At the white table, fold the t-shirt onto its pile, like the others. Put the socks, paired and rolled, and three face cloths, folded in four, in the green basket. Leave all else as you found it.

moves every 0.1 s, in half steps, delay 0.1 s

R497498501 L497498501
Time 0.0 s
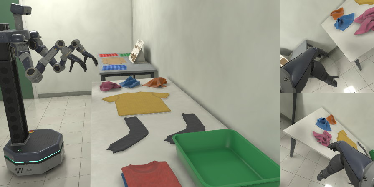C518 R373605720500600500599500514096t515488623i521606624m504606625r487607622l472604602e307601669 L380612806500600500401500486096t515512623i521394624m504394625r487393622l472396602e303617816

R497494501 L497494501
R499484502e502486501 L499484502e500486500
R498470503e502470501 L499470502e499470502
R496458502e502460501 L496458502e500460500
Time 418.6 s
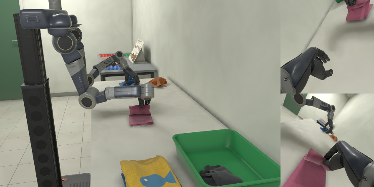C518 R498624571496590544493456590002t513536624i518553626m505553627r487547622l472549609e433601538 L481624667500600500412500548031t515477625i521430625m504430625r487430621l473427609e406603639

R502532456513500501500
R501532458512500500500
R500528469509498501500
R499524483506500502500
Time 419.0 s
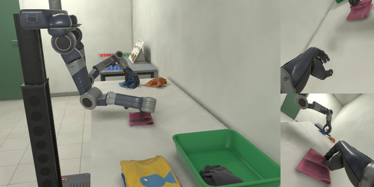C518 R499631561496585553493447584002t513536624i518553626m505553627r487547622l472549609e436600535 L481624667500600500412500548031t515477625i521430625m504430625r487430621l473427609e406603639

R498522489504500500500
R499520490503500499500
R500512493
hold
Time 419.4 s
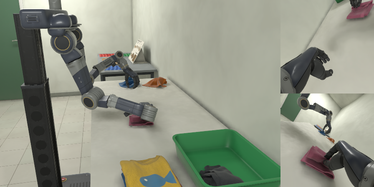C518 R499636558495582556493443582002t513536624i518553626m505553627r487547622l472549609e438599534 L481624667500600500412500548031t515477625i521430625m504430625r487430621l473427609e406603639

hold
hold
R501500510491500499500
R502500515485502498500
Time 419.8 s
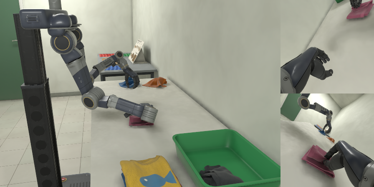C518 R499637558495583556493444583002t513536624i518553626m505553627r487547622l472549609e438599534 L481624667500600500412500548031t515477625i521430625m504430625r487430621l473427609e406603639

R501500510489502498500
R501500503496500500500
hold
hold
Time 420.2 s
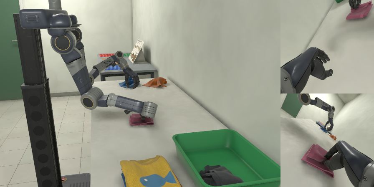C518 R500637559496587550493450586002t513536624i518553626m505553627r487547622l472549609e437600535 L481624667500600500412500548031t515477625i521430625m504430625r487430621l473427609e406603639

R497500501496500500500m500489494r501500500l500501500
R497498501491500499500t503517494i502490496m499496496r500506501l498506501
R497498501488500500500t502498499i502508500m499512500r499514501l498516501
R497498501488500500500t501485500i503518500m499517499r500524500l500523500e496500510
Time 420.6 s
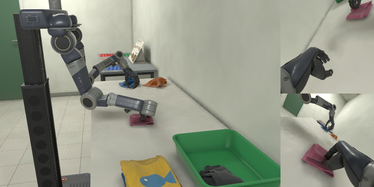C518 R500637559496589546493454589003t514536624i519554627m504554627r487551622l471552610e436600535 L481624667500600500412500548031t515477625i521430625m504430625r487430621l473427609e406603639

R497498501487500499500t501482500i502519498m500514498r500519500
R498496499488500500500i501515498m500512498r501509499
R498494499489500498500t500494500i500506499m500506499r501505499l501506499
R498492499489500498500t500499500
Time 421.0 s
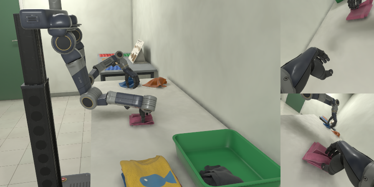C518 R500637559497593537493463592039t515519624i521574625m504572625r487571622l471573610e435600536 L481624667500600500412500548031t515477625i521430625m504430625r487430621l473427609e406603639

R498492496488500500500i500499501r500503500
R499492497487500499500
R499492497487500499500
R499492497489500498500
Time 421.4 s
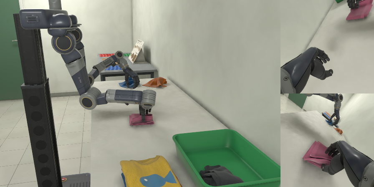C518 R500635558498596528492472596040t515519624i521574626m504574625r488574621l472576609e434600536 L481624667500600500412500548031t515477625i521430625m504430625r487430621l473427609e406603639

hold
hold
hold
R497488498494500501500t500496501i500504500m500504501r500505500l501504500
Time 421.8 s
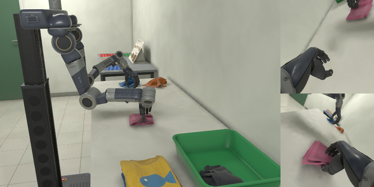C518 R500635558498597525492475597040t515519624i521574626m504574625r488574622l472576609e434600536 L481624667500600500412500548031t515477625i521430625m504430625r487430621l473427609e406603639

R498476496488502500500
R498470503487502499500
R496468514484502499500r500501500l500501500
R493472526482502498500
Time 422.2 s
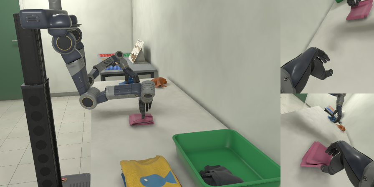C518 R500630558498599516493484598047t515515625i521578626m504578626r488579621l473580609e434600537 L481624667500600500412500548031t515477625i521430625m504430625r487430621l473427609e406603639

R491480540482500498500
R490490546479502499500
R492498547479502499500
R492504547479502499500
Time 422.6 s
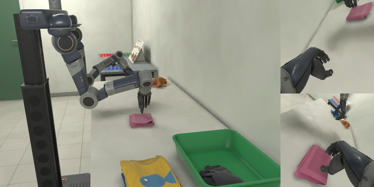C518 R498626566500600501495499600048t515515625i521578626m504578626r488579621l473580609e433600539 L481624667500600500412500548031t515477625i521430625m504430625r487430621l473427609e406603639

R493508545479502499500
R492510542482502498500
R494512536485502498500
R493514529487500499500
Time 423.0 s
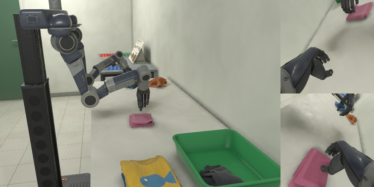C518 R497629576500599486496514599048t515515625i521578626m504578626r488579621l473580609e433600541 L481624667500600500412500548031t515477625i521430625m504430625r487430621l473427609e406603639

R495512523488500500500
R497506512
R498500503
hold
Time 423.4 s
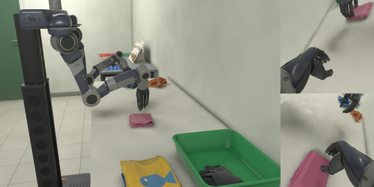C518 R497631580500598479497521598048t515515625i521578626m504578626r488579621l473580609e433600543 L481624667500600500412500548031t515477625i521430625m504430625r487430621l473427609e406603639

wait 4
R499500497
hold
hold
hold
R499524494506500499500
R499546490510500499500
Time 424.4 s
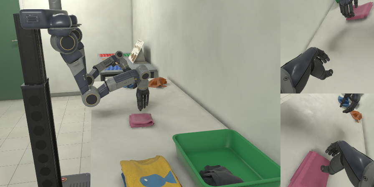C518 R497631580500598479496521598048t515515625i521578626m504578626r488579621l473580609e433600543 L481624667500600500412500548031t515477625i521430625m504430625r487430621l473427609e406603639

R499540490509500501500
R499524494
R498518496503500499500
R497516498
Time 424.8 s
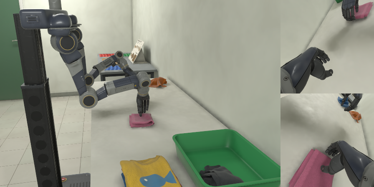C518 R497639578500599485496515599048t515515625i521578626m504578626r488579621l473580609e430601541 L481624667500600500412500548031t515477625i521430625m504430625r487430621l473427609e406603639

hold
R498502499
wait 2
Rt500501499
R498502499
hold
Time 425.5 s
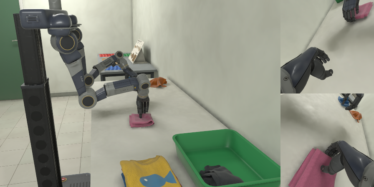C518 R497641578501599485496515599048t515515625i521578626m504578626r488579621l473580609e429601540 L481624667500600500412500548031t515477625i521430625m504430625r487430621l473427609e406603639

R498502499
R499504497t501501500
hold
hold
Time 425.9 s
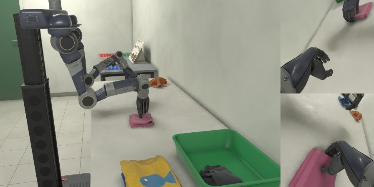C518 R497642578501599485496515599048t515515624i521578626m504578626r488579621l473580609e429601540 L481624667500600500412500548031t515477625i521430625m504430625r487430621l473427609e406603639

Rt500505501i500495500m500495500r500496500l500496500
Rm500494500r500495500l500495500
Rt500505500i500494499m500494499r500495500l500495500
Rt500505500i500494500m500494500r500495500l500495500
Rt500505500i500495500m500494500r500495500l500495500
